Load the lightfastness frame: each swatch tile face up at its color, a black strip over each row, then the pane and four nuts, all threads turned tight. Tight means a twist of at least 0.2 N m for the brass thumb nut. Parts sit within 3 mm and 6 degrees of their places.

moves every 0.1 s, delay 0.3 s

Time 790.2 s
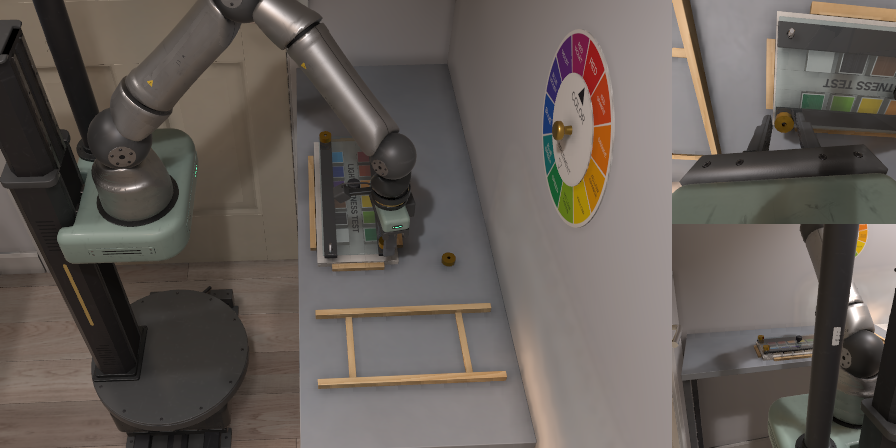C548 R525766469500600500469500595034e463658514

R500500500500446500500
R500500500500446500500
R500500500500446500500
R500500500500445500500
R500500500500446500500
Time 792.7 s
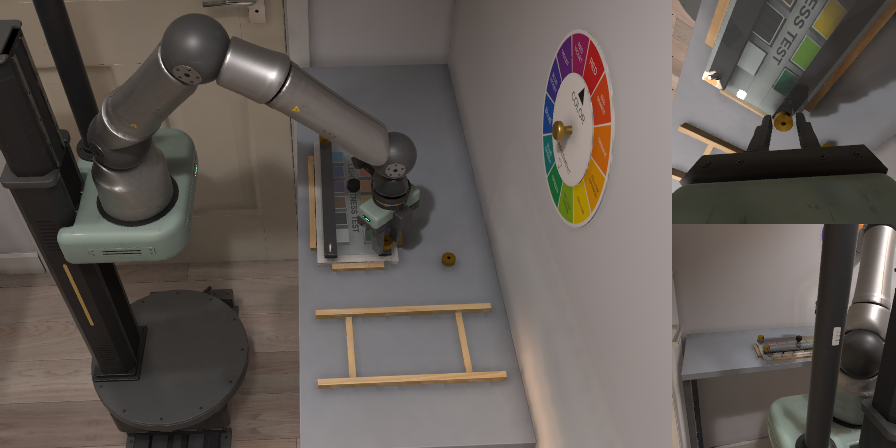C548 R525766469500600500568500573034e451655470

R500501500500513500500
R500501500500536500500
R500501500500551500500
R500501500500555500500
R500501501500556500500
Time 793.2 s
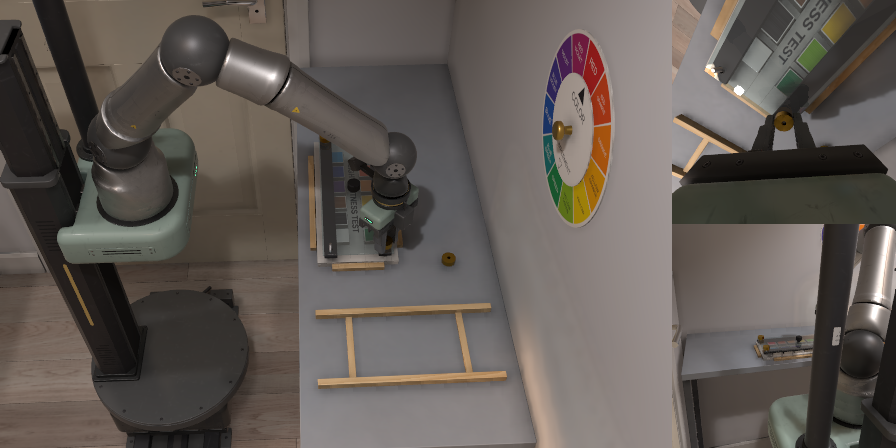C548 R525766469500600500573500568026e451656469

R500501501500556500500
R501501501500556500500
R501501501500556500500
R501501500500556500500
R501501500500556500500
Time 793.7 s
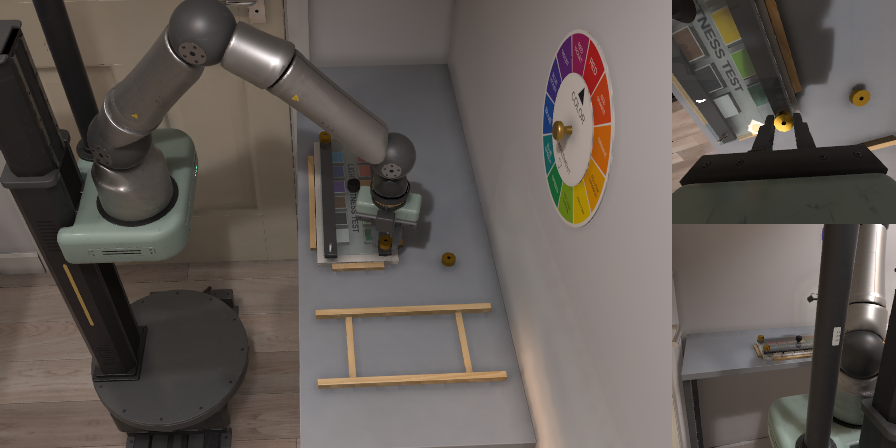C548 R525766469500600500595500469026e453653478

R502501500500556500500
R502501500500556500500
R502501500500556500500
R502501500500556500500
R502501499500556500500
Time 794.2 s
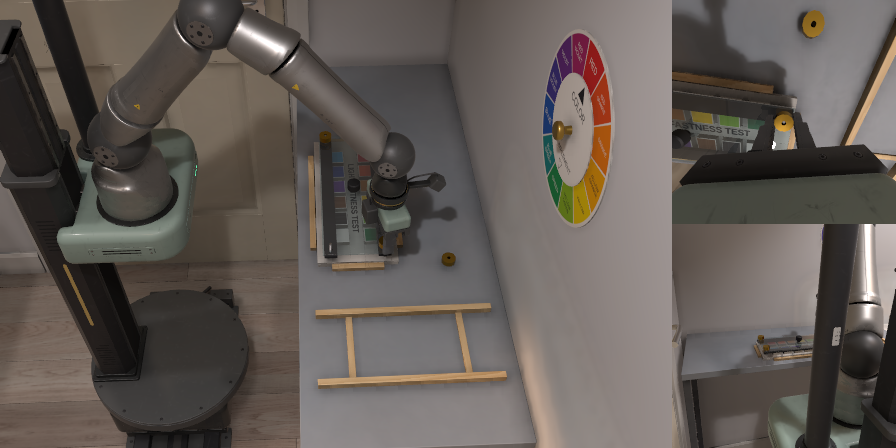C548 R525766469500600500518500402026e455652487

R501501499499556500500
R501501499499556500500
R501501499500556500500
R501501498500556500500
R501501498499556500500
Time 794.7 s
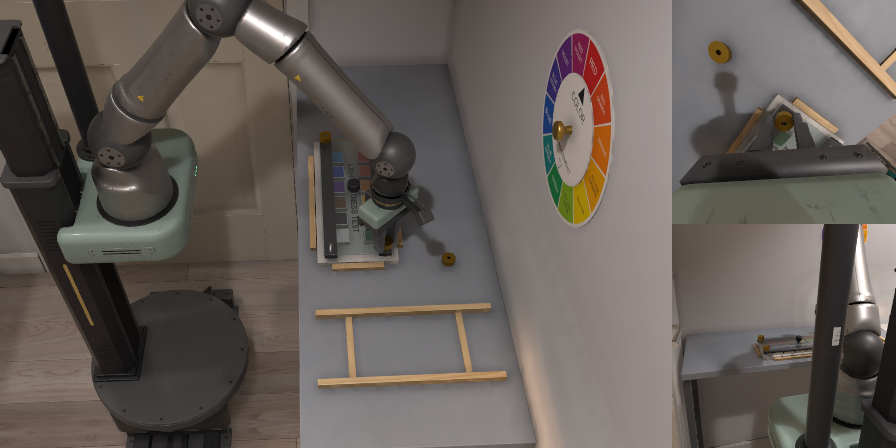C548 R525766470500600500429500430026e457653495

R500501498499557500500
R500501498499556500500
R500501498499556500500
R500501498500556500500
R500501499500556500500
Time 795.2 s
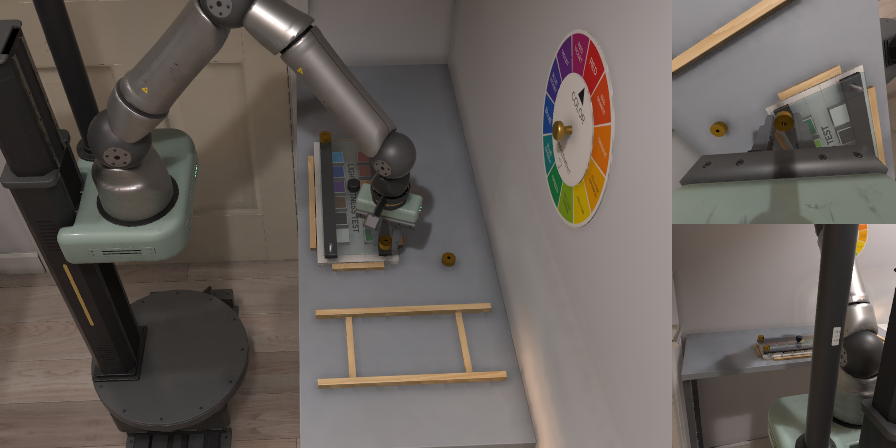C548 R525766470500600500408500540026e460655504

R499501499499556501500
R499501499500556501500
R499501499500556500500e508513522
R499501499500543500500
R500501500499520501500
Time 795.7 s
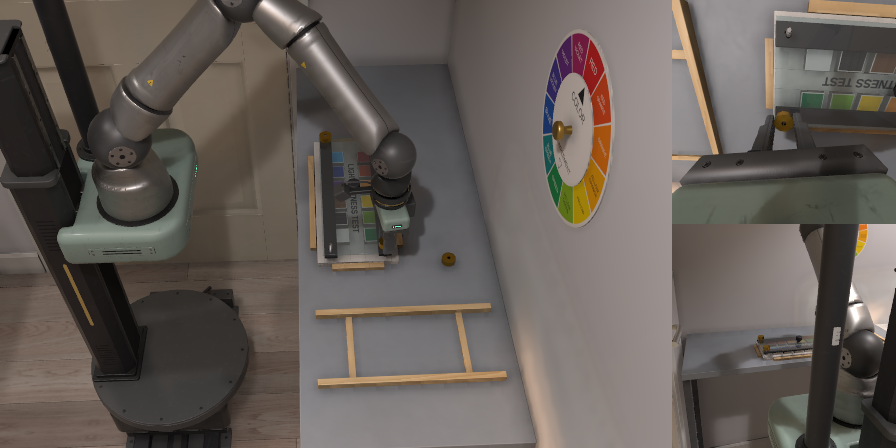C548 R525766469500600500492500600026e463659514

R500501500499505501500
hold
R500501500500500500500
R500501500500500500510
R500501500500500500508
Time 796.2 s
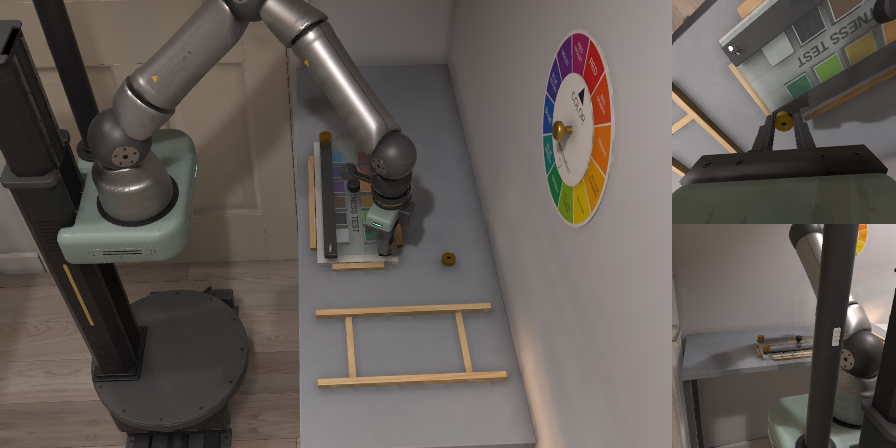C548 R525766469500600500541500591026e466663521

hold
hold
R499500500500487500500
R500500500500465500500
R500499499500451500500
R500499500500446500500
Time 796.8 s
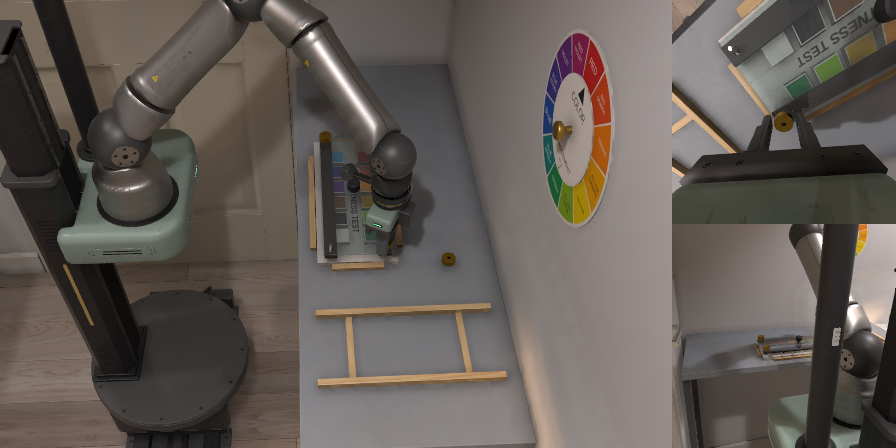C548 R525766469500600500541500591034e466663521

R500500501500445500500
R500500500500446500500
R500500500501446500500
R500500500501446500500
R501500500500446500500
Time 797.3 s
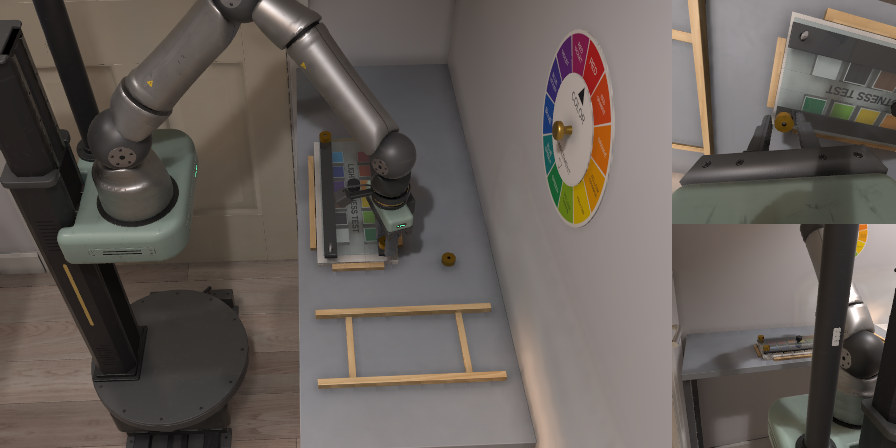C548 R525766469500600499456500590034e463658513

R500500500500446500500
R500500500500446500500
R500500500500445500500
R500500500500445500500
R500500500500446500500
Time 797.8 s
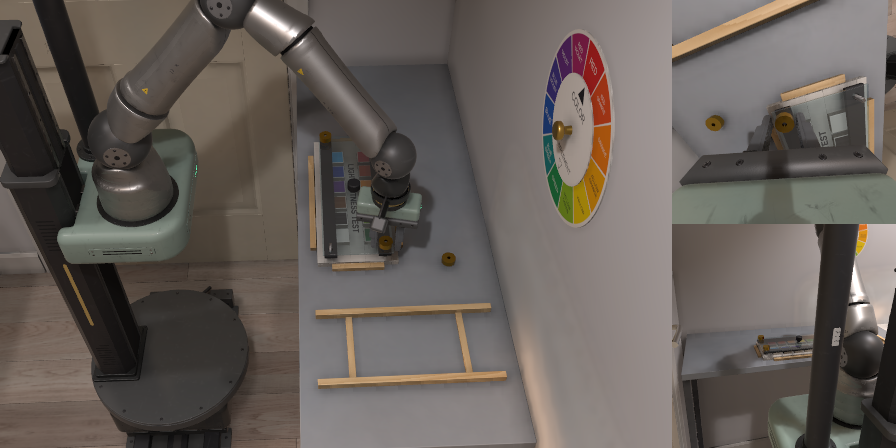C548 R525766469500600500400500507034e460655503

R500500500500446500500
R500500500500446500500
R500500500500446500500
R500500500500446500500
R500500500500446500500
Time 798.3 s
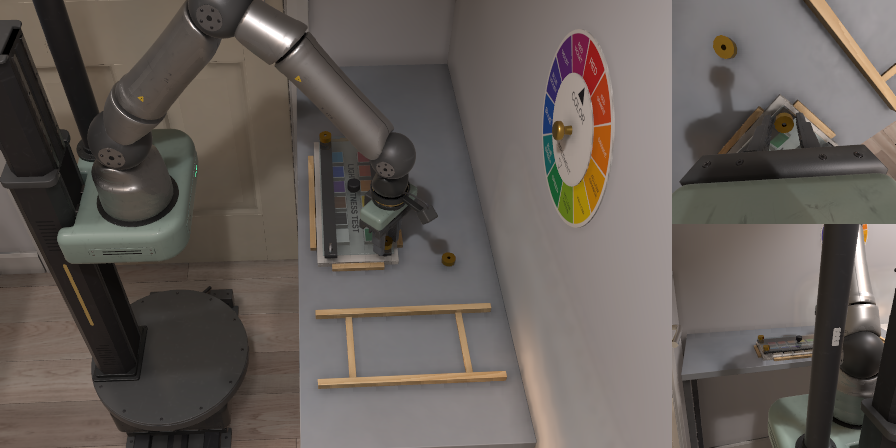C548 R525766469500600500444500417034e457653495

R500500500500446500500
R500500500500446501500
R500500500500446501500
R500500500500446500500
R500500500500445500500
